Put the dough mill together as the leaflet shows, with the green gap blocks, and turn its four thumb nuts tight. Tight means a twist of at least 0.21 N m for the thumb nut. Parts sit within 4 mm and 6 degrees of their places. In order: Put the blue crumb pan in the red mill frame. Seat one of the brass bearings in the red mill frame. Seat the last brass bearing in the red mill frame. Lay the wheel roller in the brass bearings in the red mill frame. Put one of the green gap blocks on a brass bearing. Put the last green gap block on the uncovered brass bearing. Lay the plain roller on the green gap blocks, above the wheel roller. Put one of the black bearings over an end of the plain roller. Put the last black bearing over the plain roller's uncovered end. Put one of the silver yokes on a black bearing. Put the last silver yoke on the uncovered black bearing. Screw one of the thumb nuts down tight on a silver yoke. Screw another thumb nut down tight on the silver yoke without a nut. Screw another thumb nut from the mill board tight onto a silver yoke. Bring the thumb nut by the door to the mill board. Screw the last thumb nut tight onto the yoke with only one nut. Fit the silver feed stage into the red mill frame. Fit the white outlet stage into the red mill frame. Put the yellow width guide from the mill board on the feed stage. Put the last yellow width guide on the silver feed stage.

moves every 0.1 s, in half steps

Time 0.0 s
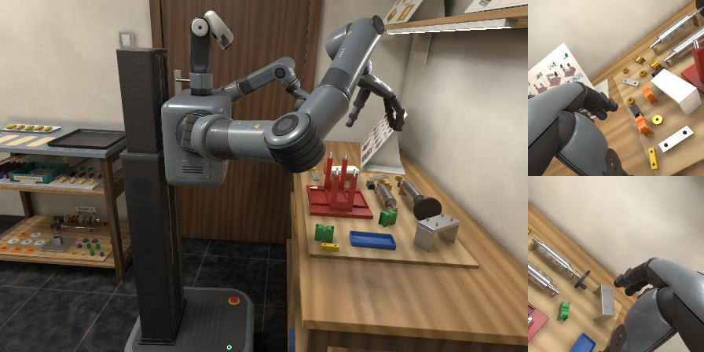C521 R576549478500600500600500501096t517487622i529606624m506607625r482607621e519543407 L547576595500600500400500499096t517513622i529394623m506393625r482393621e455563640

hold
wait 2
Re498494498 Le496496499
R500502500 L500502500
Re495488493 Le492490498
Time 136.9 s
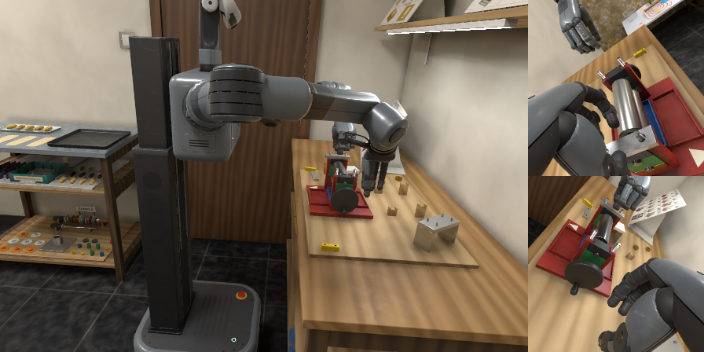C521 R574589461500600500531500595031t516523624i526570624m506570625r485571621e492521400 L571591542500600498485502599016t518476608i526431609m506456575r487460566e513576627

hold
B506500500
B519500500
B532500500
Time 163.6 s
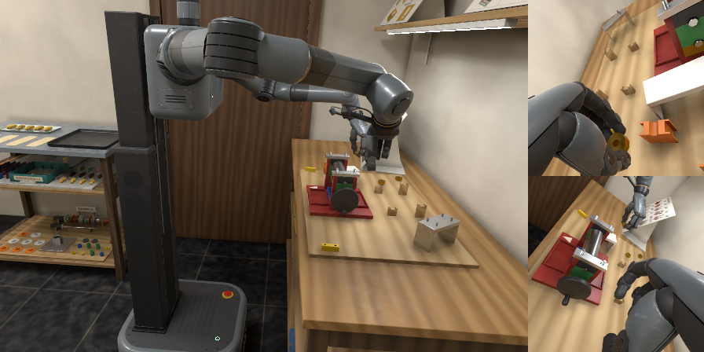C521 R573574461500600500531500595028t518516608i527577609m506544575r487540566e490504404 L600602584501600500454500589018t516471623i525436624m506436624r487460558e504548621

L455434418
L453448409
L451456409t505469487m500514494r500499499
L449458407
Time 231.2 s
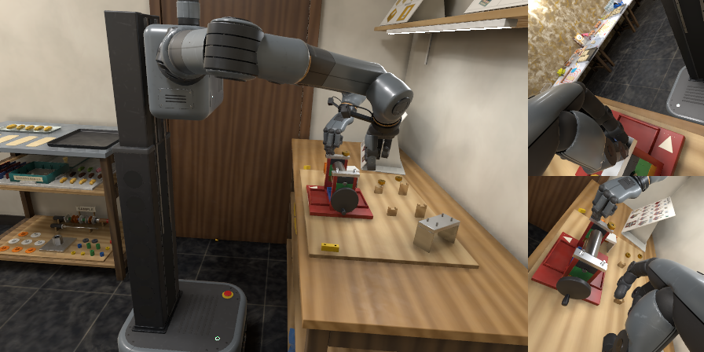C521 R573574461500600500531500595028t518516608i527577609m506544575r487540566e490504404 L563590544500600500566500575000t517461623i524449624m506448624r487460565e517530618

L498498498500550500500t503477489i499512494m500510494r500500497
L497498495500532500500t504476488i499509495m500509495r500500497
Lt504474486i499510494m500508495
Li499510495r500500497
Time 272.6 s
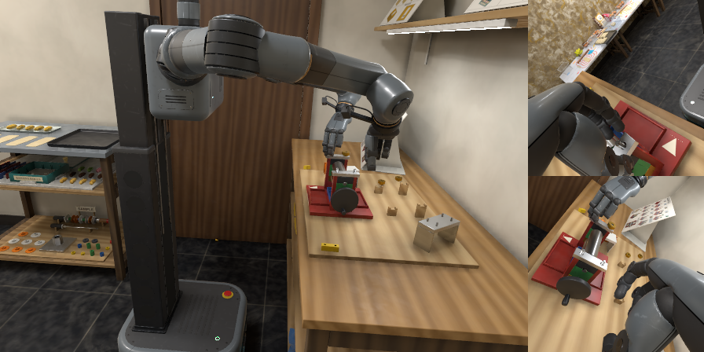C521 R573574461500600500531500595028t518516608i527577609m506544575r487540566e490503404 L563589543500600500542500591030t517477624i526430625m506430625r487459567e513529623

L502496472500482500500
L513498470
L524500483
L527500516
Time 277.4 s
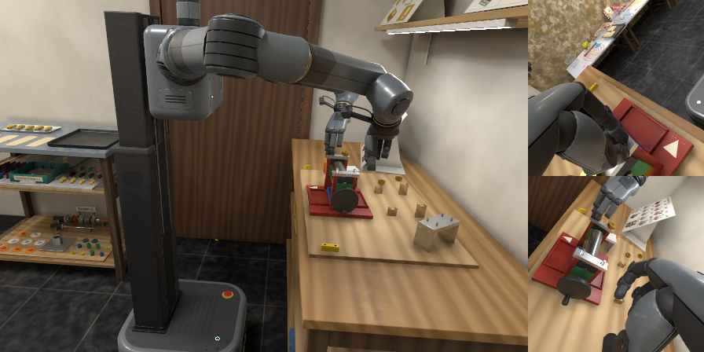C521 R573574461500600500531500595028t518516608i527577609m506544575r487540566e490503404 L563589543500600500539500592001t517463624i524447625m506446625r487459567e511529625

L500500500500524500500t500495500
L500500500500544500500t500499499i500502499e527496469
L500500500500554500500t501488495i499508497m500507496r500500499
L500500500500556500500t502479491i499512495m500511494r500500497
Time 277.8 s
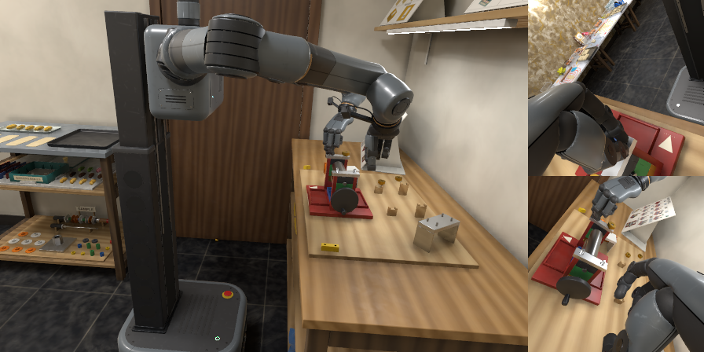C521 R573574461500600500531500595028t518516608i527577609m506544575r487540566e490503404 L563590544500600500566500575000t517461623i524449624m506449624r487459566e516529619

L498498500500556500500t503477490i499513495m500511493
L498498498500556500500t503476489i499512495m500511493r500500497
L495498495500558500500t503474487i499511494m500510493r500500497
L493498494500554500500t504474487i499512494m500507496
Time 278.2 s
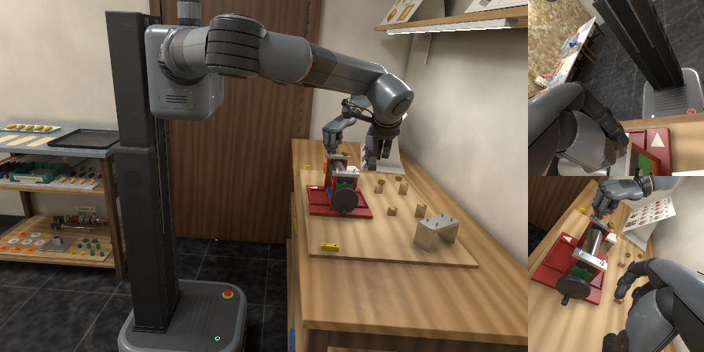C521 R574574461500600500531500595028t518516608i527577609m506544575r487540566e490503404 L564590544500600500591500542000t517458622i524452623m506458619r487459562e522530610

L493498494500534500500t504473487i499513494m500505498r500500497
Lr500500497
Lt504473486
Lt504472486i499516493m500505497r500499497
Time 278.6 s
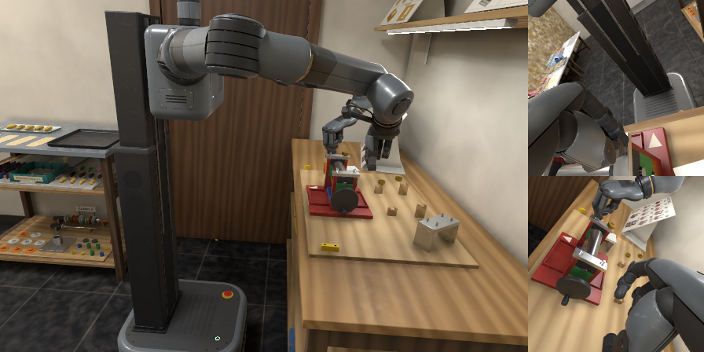C521 R573574461500600500531500595028t518516608i527577609m506544575r487540566e490503404 L564589544500600500595500532000t517458622i524450624m506459619r487459559e523530607

Lt504473486
L493498494t502483492i499508496m500497500r500500501
Lt501502499i501492501m500488503r500501505
Lt500516501i502483500m500477505r500501508
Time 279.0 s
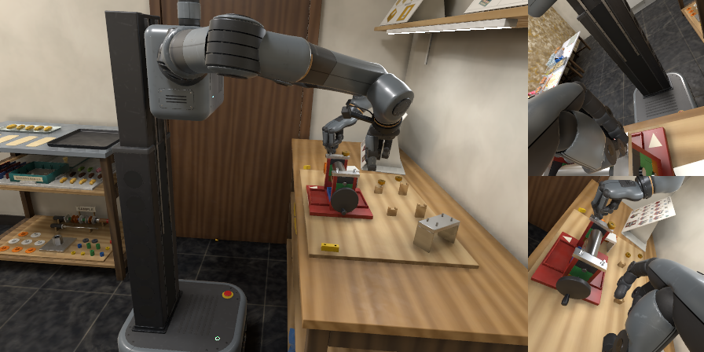C521 R573574461500600500531500595028t518516608i527577609m506544575r487540566e490503404 L564589544500600500595500532000t518459622i524448624m506455619r487459561e523530607

L493498494500494500500t499519501i502484501m500478505r500501507
L494502499502462500500t499518501i501484500m500478505e488496528
L500502502500430500500t500507501i501493500m500487502r500500502
L501500504500414500500m500494501
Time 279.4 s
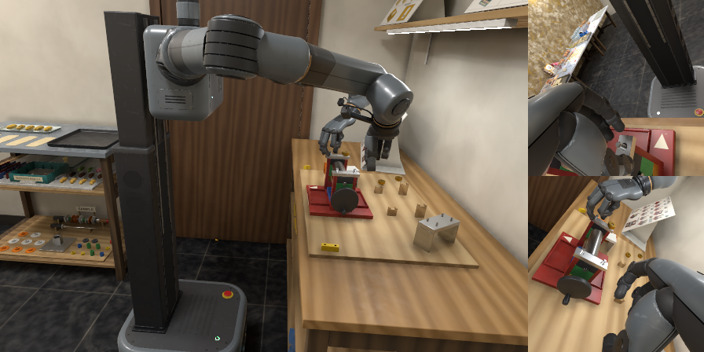C521 R573574461500600500531500595028t518516608i527577609m506544575r487540566e490503404 L563590543500600500579500562031t517478624i526430625m506430624r487460566e521529612

L500498502500416500500t500499500
L498498500498446500500t500499500m500501500
L500498498498478500500
L500500498
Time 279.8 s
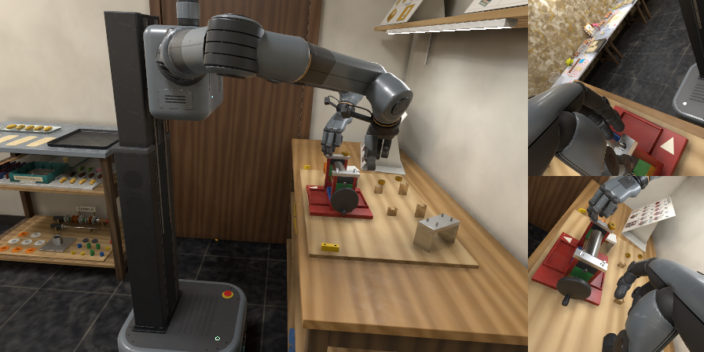C521 R573574461500600500531500595028t518516608i527577609m506544575r487540566e490503404 L563589543500600500555500584030t517477624i526430625m506430625r487460567e514529621

hold
Lt500497500i500503500m500503500
Lt500494500i500505500m500505500
Lm500505500
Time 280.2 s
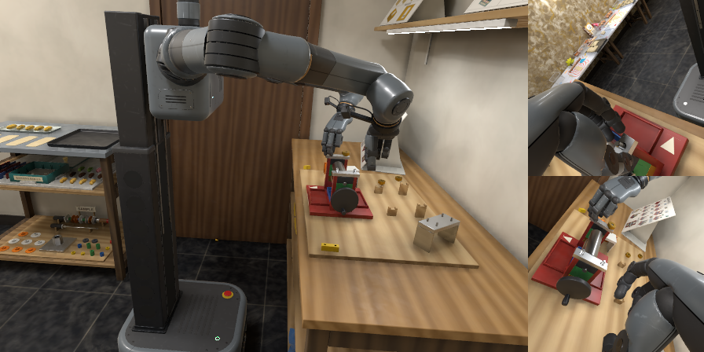C521 R573574461500600500531500595028t518516608i527577609m506544575r487540566e490503404 L563589543500600500554500584022t517473624i525434625m506434625r487460567e514530621

Lt500495500i500505500m500505500
Lt500495500i500505500m500505500
Lt500495500i500505500m500505500
Lt500495500i499505500m500505500
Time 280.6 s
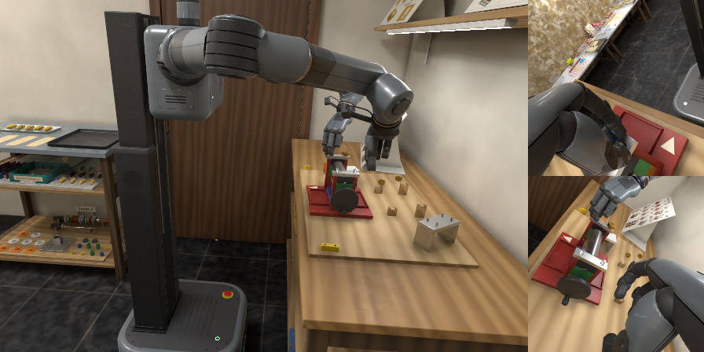C521 R573574461500600500531500595028t518516608i527577609m506544575r487540566e490503404 L563589543500600500554500584011t517467624i525439625m506440625r487460567e514530621

Lt500495500i499505500m500505500
Lt500495500i499506500m500505500
Lt500495500i499506500m500505500
L500500500500504500500t500495500i499506500m500505500
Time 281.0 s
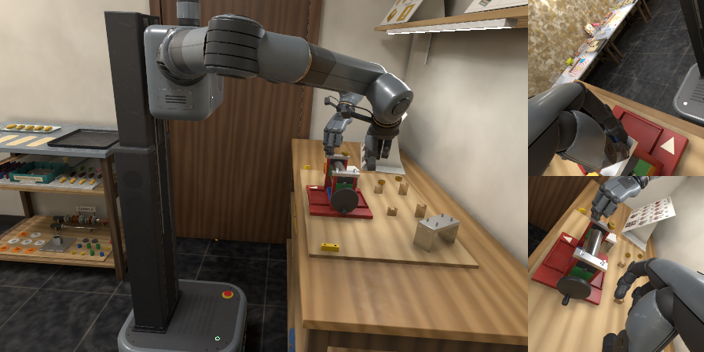C521 R573574461500600500531500595028t518516608i527577609m506544575r487540566e490503404 L563589543500600500555500584000t517462624i524446625m506446625r487460567e514530621

L500500500500522500500t500496498i500502499m500501499
L500500500500540500500t501486494i500506496m500505496r500500498
L500500498500550500500t503477489i499510494m500510493r500500497e529494461
L498500498500548500500t503472487i499512494m500512493
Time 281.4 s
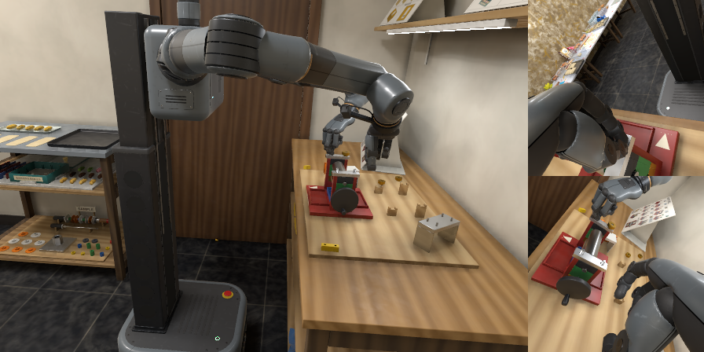C521 R573574461500600500531500595028t518516608i527577609m506544575r487540566e490503404 L563590544500600500576500565000t518458622i524451622m506447623r487460564e518530616

L497498497500530500500t503472486i499510495m500512493r500500497
L495496495500512500500r500500497
Li499511495m500504498
Lr500500497
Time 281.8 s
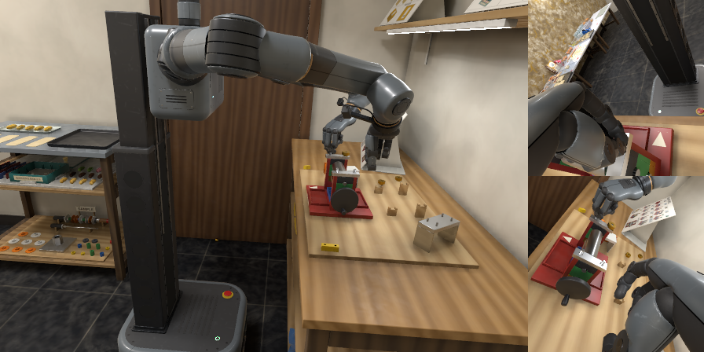C521 R573574462500600500531500595028t518516608i527577609m506544575r487540566e490503404 L564590544500600500582500557000t517457622i524450623m506456619r487460561e520529613

Li499511495
Lt503484492i500505497m500497501r500499500
L494496492t501503499i501492500m500484504r500500504
Lt500518502i501486502m500478506r500500506
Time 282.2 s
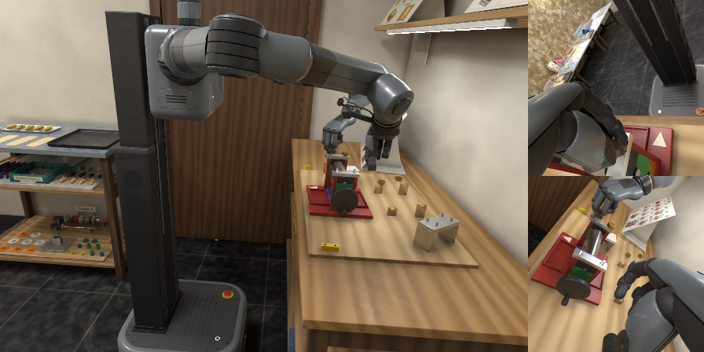C521 R573574461500600500531500595028t518516608i527577609m506544575r487540566e490503404 L564589544500600500582500557000t518458621i524447622m506451619r487460562e520529613

L492496492500496500500t499521502i502482502m500479505r500500506
L494502499502470500500t499519502i502484502m500479505
L500502502500440500500t499507500i501492500m500492501
L501502504498426502500t500501500i500498500
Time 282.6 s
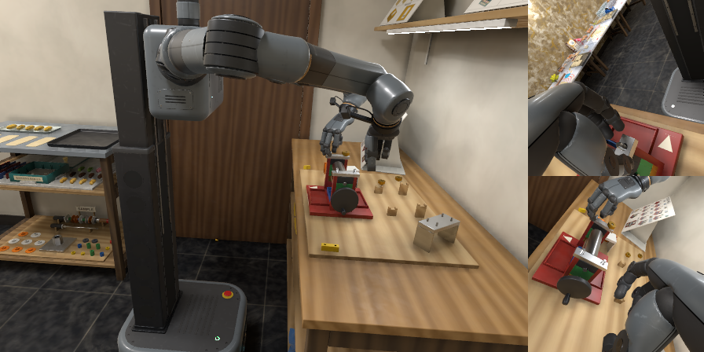C521 R573574461500600500531500595028t518516608i527577609m506544575r487540566e490503404 L563590543500600500562500578031t517477623i526429624m506429625r487459567e517529617

L500500502498430502500m500501500
L501496488500456500500
L505496470500484500500
L514498466
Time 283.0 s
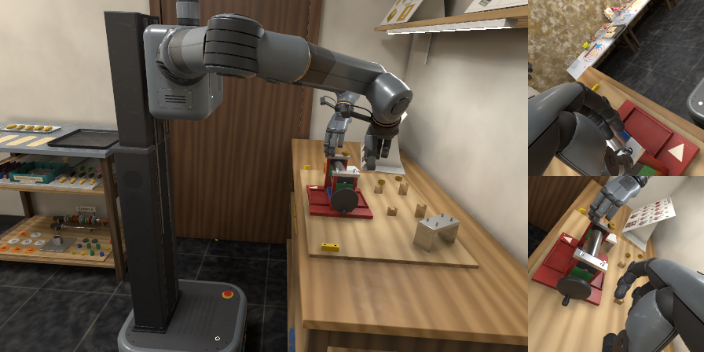C521 R573574461500600500531500595028t518516608i527577609m506544575r487540566e490503404 L563589540499600500539500592030t517476624i526430624m506430625r487459567e513530623

L523500481e517496481
L527498518
L524498548
L502498546
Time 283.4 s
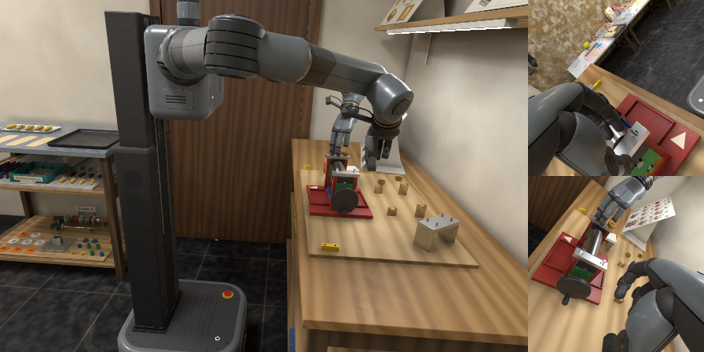C521 R573574461500600500531500595028t518516608i527577609m506544575r487540566e490503404 L569589544500600500539500592030t517476624i526430624m506430625r487459567e514529621

L480500524
L471500512
L468502513i500503500
L470500516i500502500
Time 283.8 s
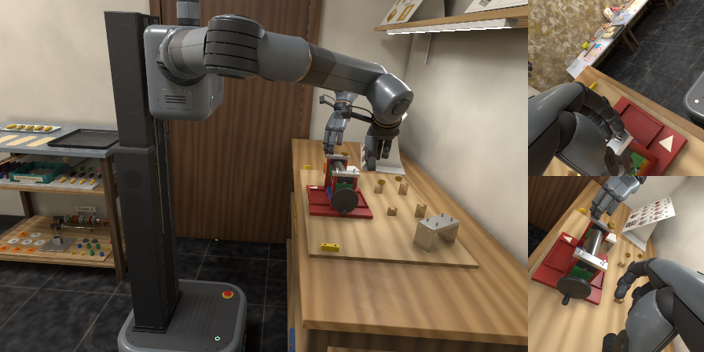C521 R573574461500600500531500595028t518516608i527577609m506544575r487540566e490503404 L563589547500600500540500592030t517476624i526430625m506429625r487459567e510528626

L469500509500500500500
L469500481m500503499
L474502453
L497500458
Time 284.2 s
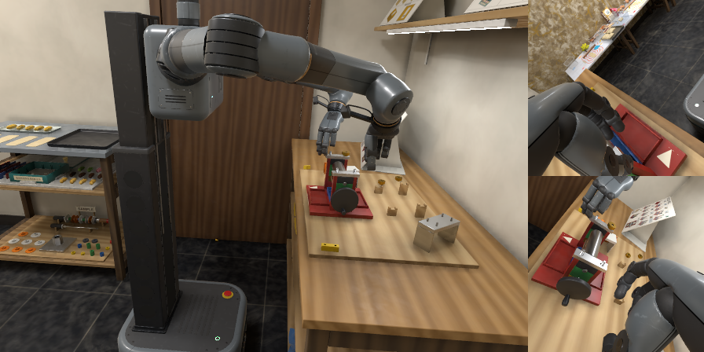C521 R573574461500600500531500595028t518516608i527577609m506544575r487540566e490503404 L557589542500600500539500592029t517476624i526431625m506430624r487459567e509528628

L521498478
L531500491
L531500491
L530500486e522500474
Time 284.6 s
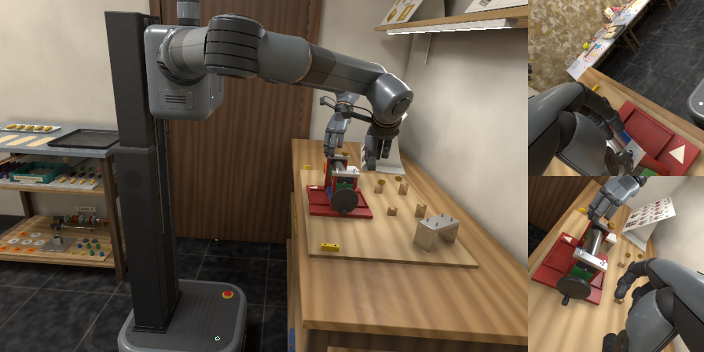C521 R573574461500600500531500595028t518516608i527577609m506544575r487540566e490503404 L563589540500600500539500592029t517476624i526431625m506430624r487459567e513530623

L527498488e519496478
L527498516
L522500546
L502500544
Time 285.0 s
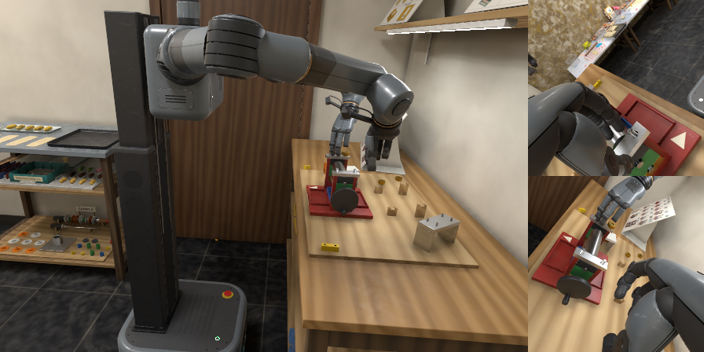C521 R573574461500600500531500595028t518516608i527577609m506544575r487540566e490503404 L569589544500600500539500592029t517476624i526431625m506430624r487459567e514529621

L482500527
L470500514
L466500513
L468500513i500503499
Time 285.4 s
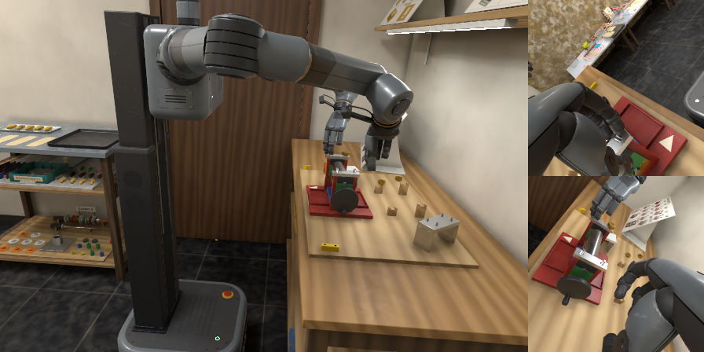C521 R573574461500600500531500595028t518516608i527577609m506544575r487540566e490503404 L563589547500600500539500592030t517476624i526430625m506429625r487459567e510528626

L469500509i500501500
L471500483
L476500454i500499500
L497500458
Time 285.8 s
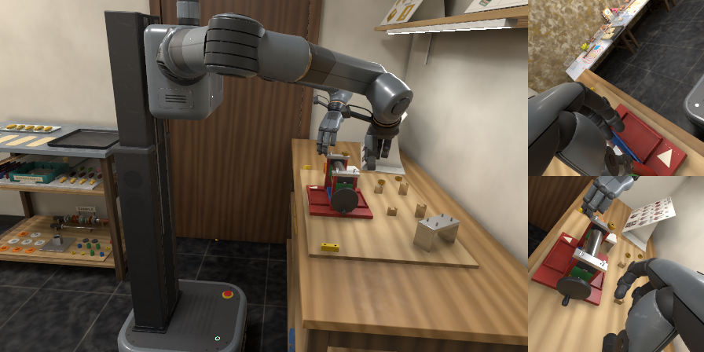C521 R573574461500600500531500595028t518516608i527577609m506544575r487540566e490503404 L557589542500600500539500592029t517476624i526431625m506430624r487459567e509528628

L519500478e521498480
L531500491
L531500491
L528500486
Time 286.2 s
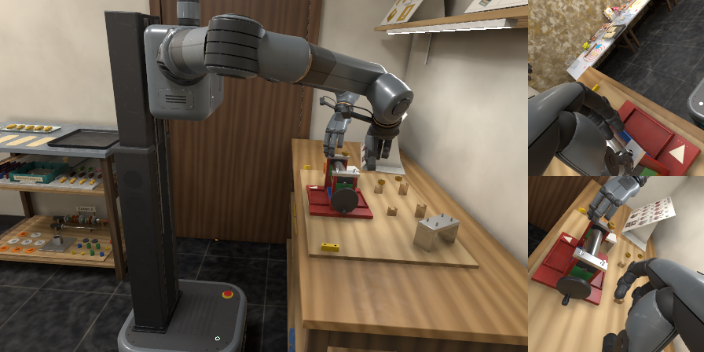C521 R573574461500600500531500595028t518516608i527577609m506544575r487540566e490503404 L563589540500600500539500592029t517476624i526430624m506430624r487459567e513529623

L526498485
L528498514
L524498547
L504500546
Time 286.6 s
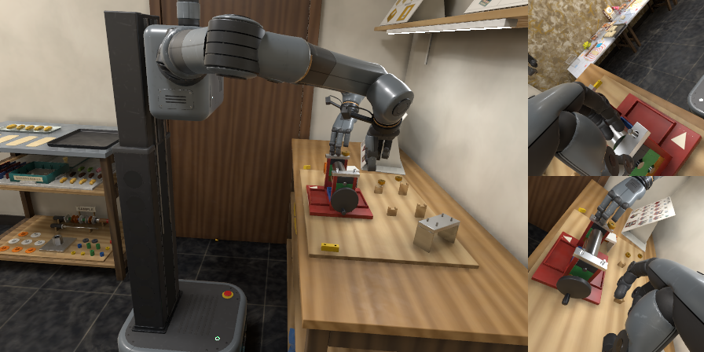C521 R573574461500600500531500595028t518516608i527577609m506544575r487540566e490503404 L569589544500600500539500592029t517476624i526430624m506430624r487459567e514529621

L482502525
L470502497
L471502485i500503500
L483502486
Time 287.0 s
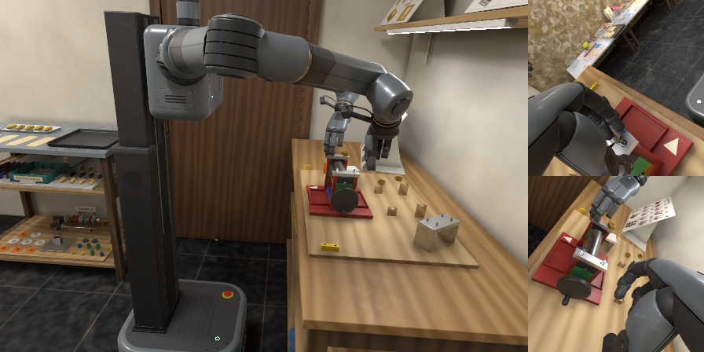C521 R573574461500600500531500595028t518516608i527577609m506544575r487540566e490503404 L563589544500600500539500592029t517476624i526430625m506430624r487459567e511529625

hold
hold
hold
Lt500497500i500503500m500502500
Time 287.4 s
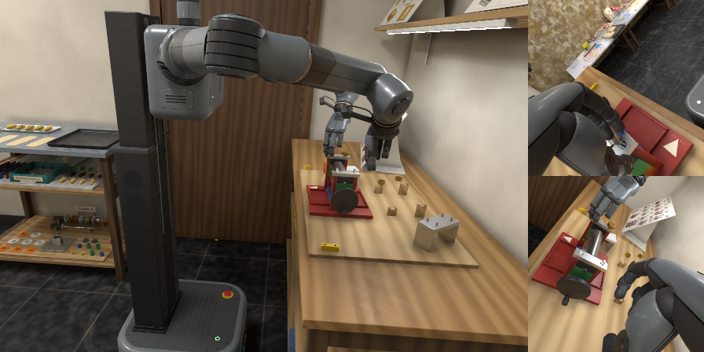C521 R573574461500600500531500595028t518516608i527577609m506544575r487540566e490503404 L563590543500600500539500592029t517476624i526431625m506430624r487459567e511529625

L498498500t500495500i500505500m500505500
Li499505500
Lt500496500i499505500m500505500
Lt500496500i499506500m500505500
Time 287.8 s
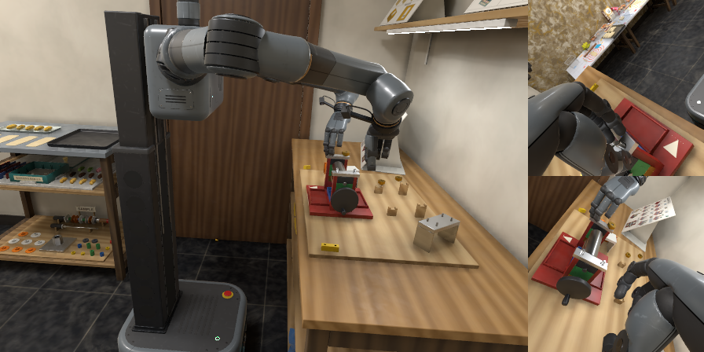C521 R573574461500600500531500595028t518516608i527577609m506544575r487540566e490503404 L563589543500600500539500592018t517471624i525437625m506436624r487459567e511529625

Lt500496500i499506500m500505500
Lt500496500i499506500m500505500
Lt500496500i499506500m500505500
Lt500496500i499506500m500505500
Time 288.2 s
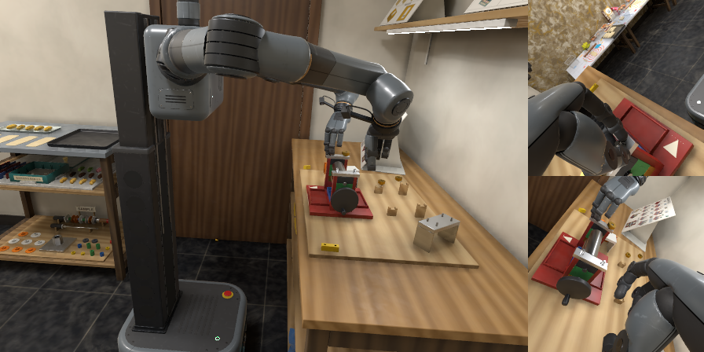C521 R573574461500600500531500595028t518516608i527577609m506544575r487540566e490503404 L563589543500600500539500592006t517466624i524444625m506442625r487459567e511529625

Lt500496500i499506499m500505500
L500500500t500495500i500504499m500505500
Lt500495500i500501499m500504500
L500500500500504500500t500495500
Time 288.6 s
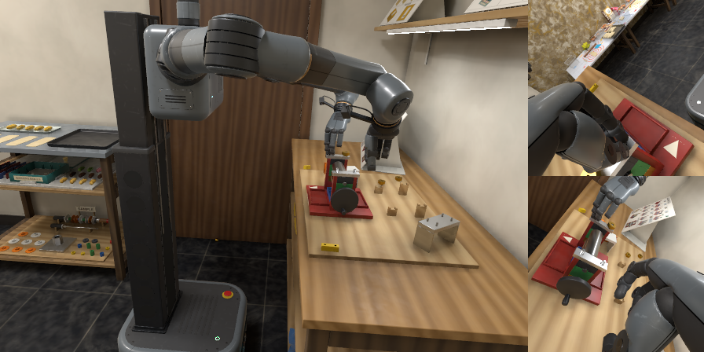C521 R573574461500600500531500595028t518516608i527577609m506544575r487540566e490503404 L563589543500600500540500592000t517462624i524446625m506447625r487459567e511529625

L500500500500522500500t501490496i499507498m500505497r500500499
L500500500500544500500t502481491i499512495m500509494r500500497
L500500498500554500500t503479490i499513495m500510494e534498458
L498498498500556500500t503479490m500510494r500500497
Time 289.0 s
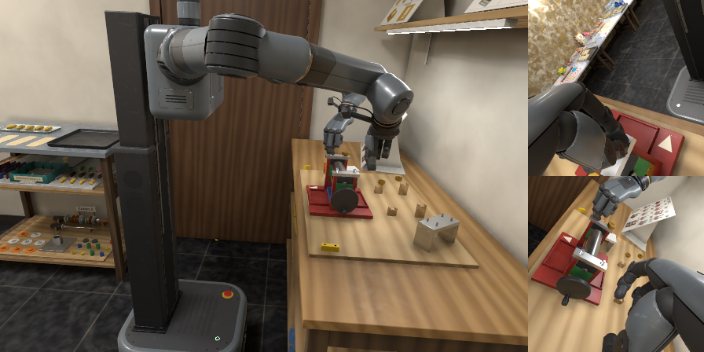C521 R573574461500600500531500595028t518516608i527577609m506544575r487540566e490503404 L563590544500600500566500575000t517459622i524451623m506450623r487459564e516529619

L497498497500556500500t503477489i499510495m500511494r500500497
L497498495500558500500t503475488i499512494m500510494r500500497
L495498495500558500500t503474487i499512494m500510494r500500497
L493498494500554500500t504474487i499513494r500500497
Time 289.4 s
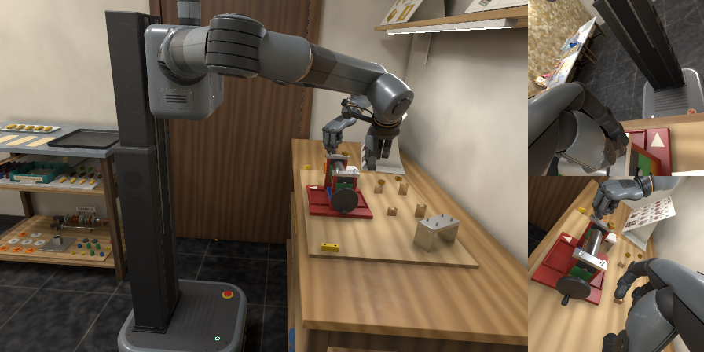C521 R573574461500600500531500595028t518516608i527577609m506544575r487540566e490503404 L564590544500600499591501542000t517458622i524451623m506458619r487459561e522530610

L494498492500534500500m500504498
Lt504473487r500499497
Li499515493m500504498
hold
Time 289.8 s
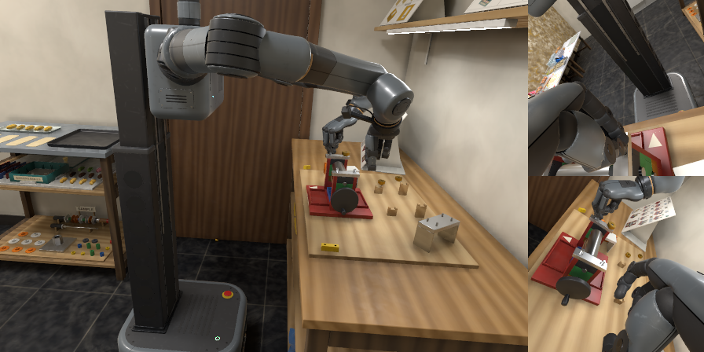C521 R573574461500600500531500595028t518516608i527577609m506544575r487540566e490503404 L564589544500600500594500533000t517457622i524450624m506458619r487458557e523529607

Lr500499499
L491498494t502484492i499508496m500497500r500500502
Lt500504499i501492500m500488503r500501505
Lt500518502i501484501m500475505r500503507
L493498494500494500500t499520502i502482501r500502507
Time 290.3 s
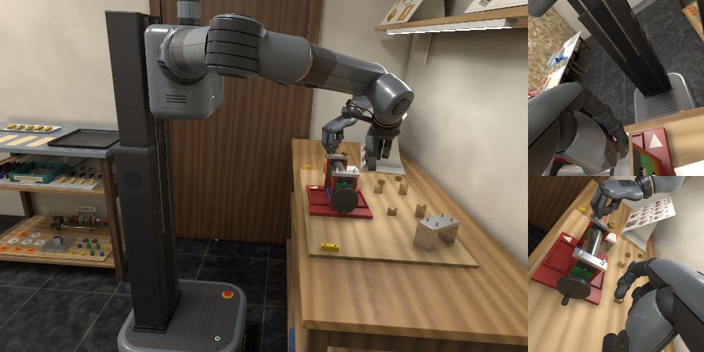C521 R573574461500600500531500595028t518516608i527577609m506544575r487540566e490503404 L564589543500600499595501533000t518462622i524444624m506452619r487460562e523529607

L494502499502464500500t499518502i501485501m500477506r500500505e488496528
L500502502502430500500t500506500i501493500
L501502504500414500500i500498500m500497501
L501498504498416500500t500498500
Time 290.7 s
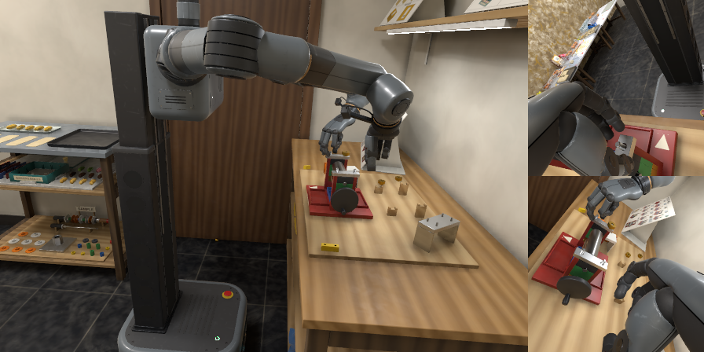C521 R573574461500600500531500595028t518516608i527577609m506544575r487540566e490503404 L563590543500600501573500568031t517477624i526430625m506429625r487460567e518529616

L500498502498446500500t500499500m500501500
L498498498
L501500496500496500500
hold
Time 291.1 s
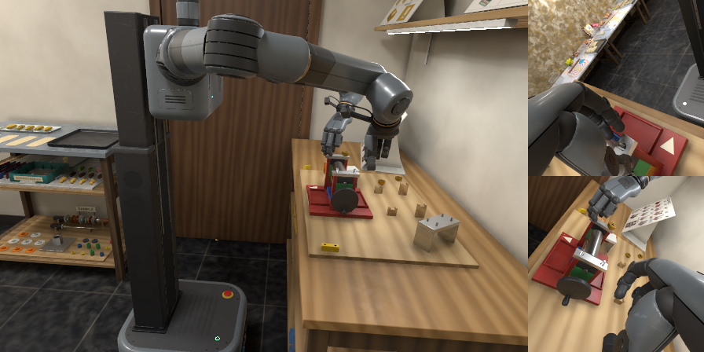C521 R573574461500600500531500595028t518516608i527577609m506544575r487540566e490503404 L563589543500600500555500584029t517476624i526431625m506430625r487460567e514529621

hold
Lt500497500i500503500m500504500
L498498502t500495500i499506500m500506500
Lt500495500
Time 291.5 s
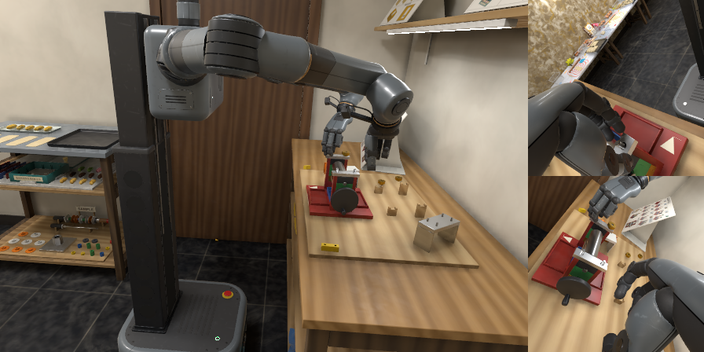C521 R573574461500600500531500595028t518516608i527577609m506544575r487540566e490503404 L563589543500600500555500584024t517474624i525433625m506433625r487460567e514529621

Lt500495500i499506500m500506500
Lt500495500i499506500m500506500
Lt500495500i499506500m500506500
Lt500495500i499506500m500506500
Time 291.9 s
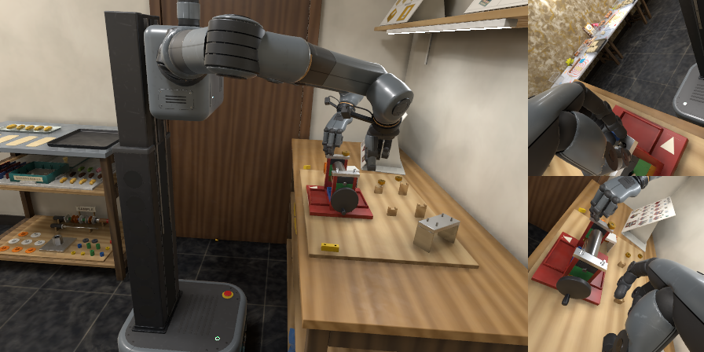C521 R573574461500600500531500595028t518516608i527577609m506544575r487540566e490503404 L563589543500600500555500584011t517468624i525441625m506441625r487460567e514529621

Lt500495500i499506500m500506500
Lt500495500i499506500m500506500
Lt500495500
L500500500500504500500t500495500i500503499m500501499
